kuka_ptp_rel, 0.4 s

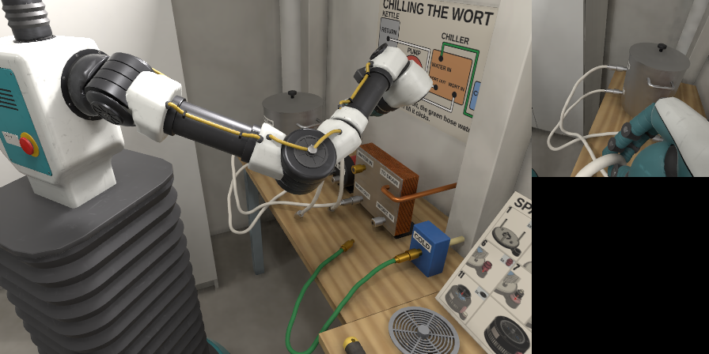R joints 30 60 81 106 -100 -27, 423 -425 320, -27 40 -87, 73 68 9, 1, tips 12 38 124, 26 49 125, 4 58 127, -10 43 56, -22 42 51. Torso joints 405. Base. Camera -411 -723 726, 73 45 -51, 50 -87 -5

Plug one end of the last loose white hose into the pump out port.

PTP_REL {A1 2.83, A2 3.16, A3 0.25, A4 6.16, A5 1.31, A6 11.74}
GRIP(0.0)
